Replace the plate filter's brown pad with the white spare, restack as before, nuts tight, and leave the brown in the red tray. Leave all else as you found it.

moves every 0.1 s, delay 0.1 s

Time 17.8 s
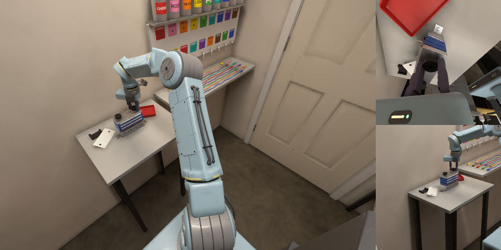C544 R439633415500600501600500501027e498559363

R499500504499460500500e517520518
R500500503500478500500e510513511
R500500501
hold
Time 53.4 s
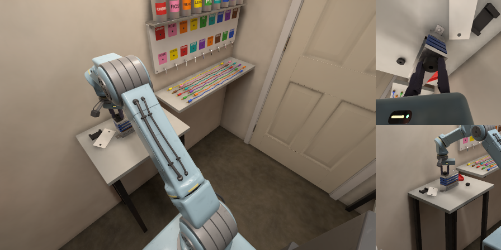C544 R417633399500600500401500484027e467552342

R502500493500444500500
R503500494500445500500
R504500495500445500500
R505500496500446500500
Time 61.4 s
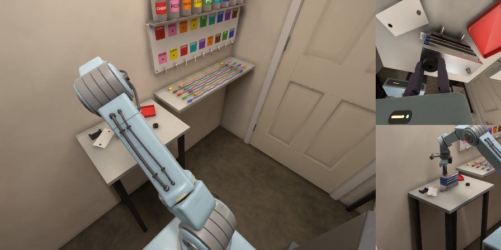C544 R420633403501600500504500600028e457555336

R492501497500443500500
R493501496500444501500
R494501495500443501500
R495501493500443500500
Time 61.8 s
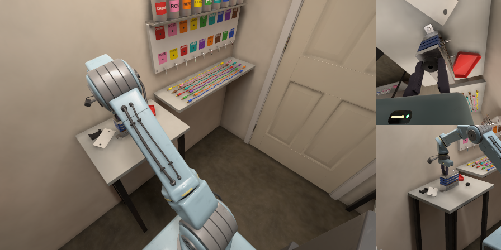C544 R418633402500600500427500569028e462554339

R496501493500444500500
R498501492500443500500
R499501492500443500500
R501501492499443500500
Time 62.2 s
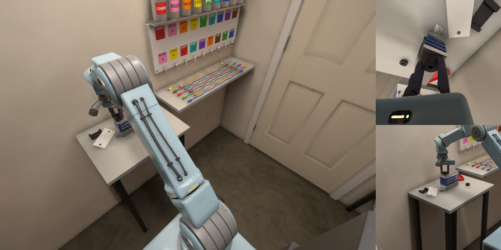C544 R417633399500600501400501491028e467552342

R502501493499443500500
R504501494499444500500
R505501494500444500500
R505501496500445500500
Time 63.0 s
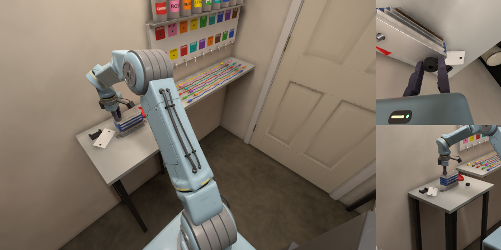C544 R421633396500600500520500402028e480551349

R505500502499447500500
R504500504499448500500
R504500504499448500500
R502500505500449500500
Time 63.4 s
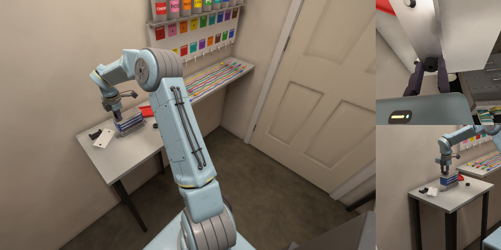C544 R423633398500600500584500446028e485552353

R501500505500449500500
R500500506499450500500
R499500505499451500500
R498500505500455500500e509514515
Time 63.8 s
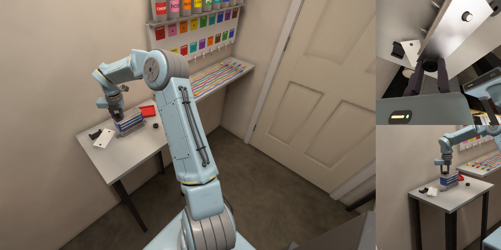C544 R424633400500600500598500520028e489556357

R498500503500470500500e510513514
R499500501500488500500
hold
hold
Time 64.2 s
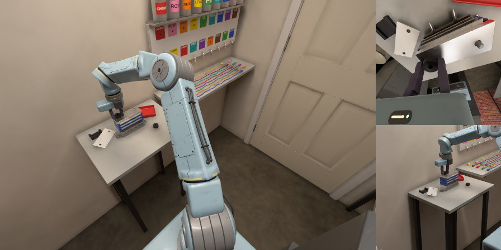C544 R423633402500600500584500554028e491559361

R500500500500500500510
hold
hold
hold
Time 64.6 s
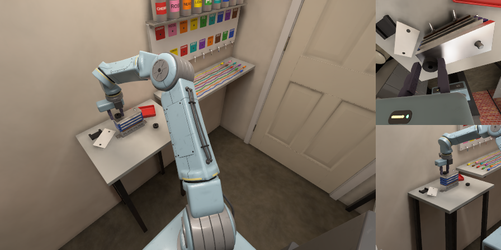C544 R424633402500600500584500554038e491559361

R500500499500505500500
R502500499500517500500
R504500497500529500500
R504500495500539500500
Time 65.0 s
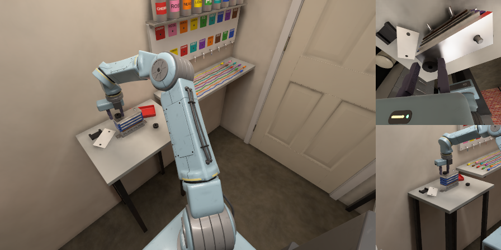C544 R424633401500600500595500532038e491557360

R502500493500546500500
R499500493500548500500
R498500492500549500500
R497500493500550500500e493494491
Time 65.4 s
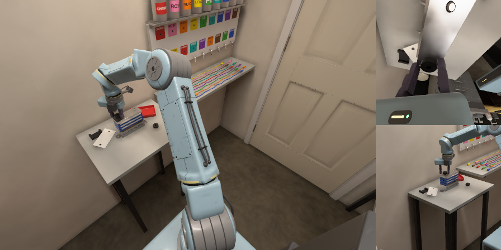C544 R424633398500600500592500461038e488553355

R495500494500550500500e492495492
R494500495500552500500e489495491
R493500495500552500500
R493501497500553499500
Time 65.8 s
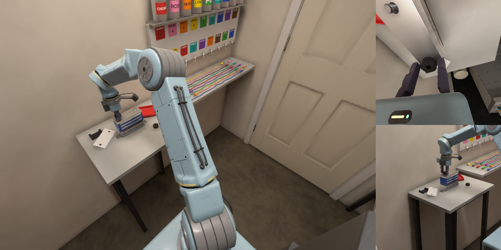C544 R422633396500600500538500407038e484551351

R492500499500553499500
R491499500500553500500
R492500503500554500500
R492500504500555500500
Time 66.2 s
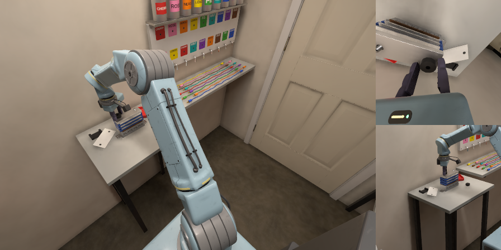C544 R418633396500600500458500409038e477551347

R493500505500555500500
R495500507500555500500
R496501508500555499500e488505497
R497500508500554499500
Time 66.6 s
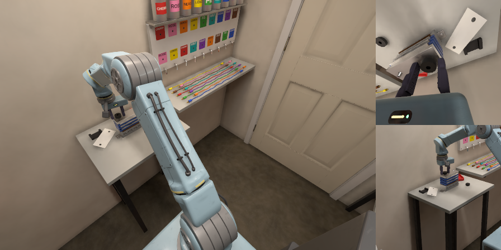C544 R416633398500600500404500472038e470553345

R500500509500555500500
R501501508500556500500
R503500508500555500500
R505500507500555500500
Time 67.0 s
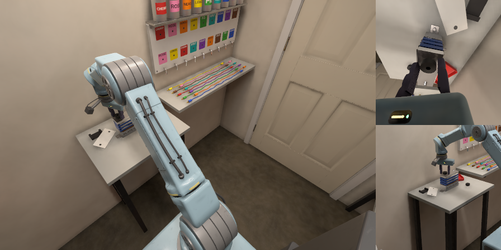C544 R416633402500600500415500553038e465554342

R507500506500554500500
R507500504500554500500
R508500502500555500500
R509500501500556500500
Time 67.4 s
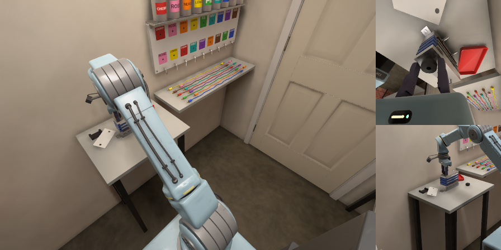C544 R419633404500600500483500599038e461555339

R509500500500556500500
R508500497500555500500e493498490
R507500495500554500500
R507500494500555500500
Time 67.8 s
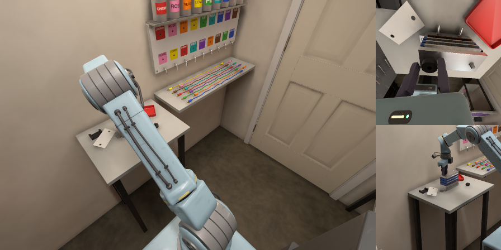C544 R423633403500600500563500578038e457554334

R505500493500555500500
R503500493500551500500
R499500494500541500500e477510483
R498501496500527500500e476513485
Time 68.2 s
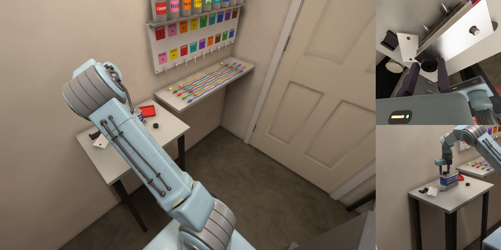C544 R424633400500600500599500514038e450556327

R497500498500511500500
R499500499500502500500
hold
hold
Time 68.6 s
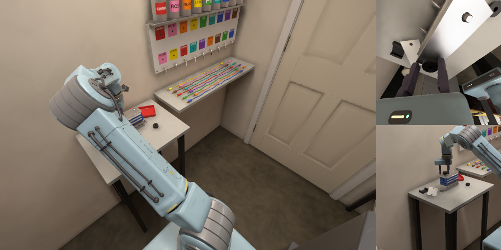C544 R424633400500600500600500503038e447558325

R499500500500499500462
hold
hold
hold
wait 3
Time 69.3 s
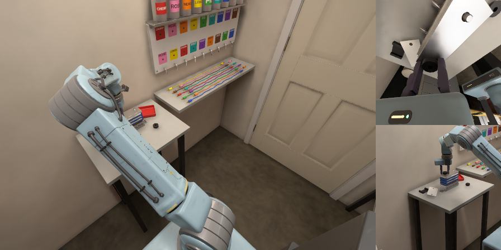C544 R424633400500600500600500503029e447558325

hold
hold
hold
R499500501500489500500
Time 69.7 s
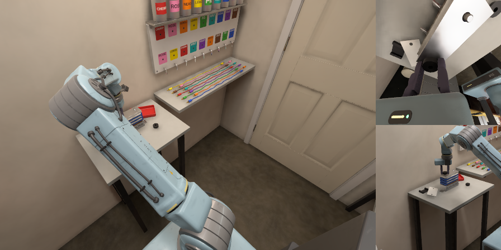C544 R424633400500600500600500504028e447558325

R498500504500467500500
R497500506500451500500
R496500506500445500500
R495500505500443500500
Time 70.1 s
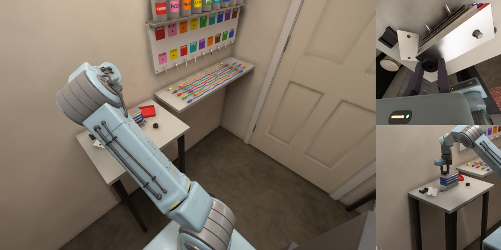C544 R423633401500600500584500554028e452556330

R493500504500443500500
R493500503500444500500
R492500501500445500500
R492500500500445500500
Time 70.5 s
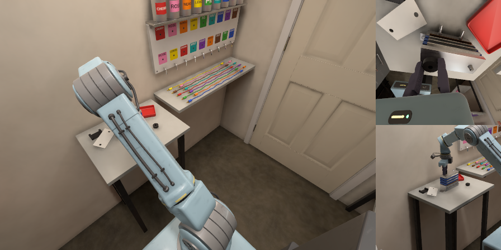C544 R421633403500600500515500599028e457555335

R492500498500444500500
R492500497500443500500
R493500495500445500500
R494500494500444500500
